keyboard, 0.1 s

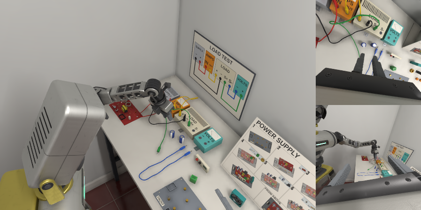R 114 691 291, -37 7 93, 84 -40 36, 110. L 49 928 819, 32 94 6, 69 -19 -70, 24. Base. Camera 1961, 0 72 69, 100 0 0

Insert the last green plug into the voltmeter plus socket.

L> a7 f16 s6 k5 q4 j5 z2
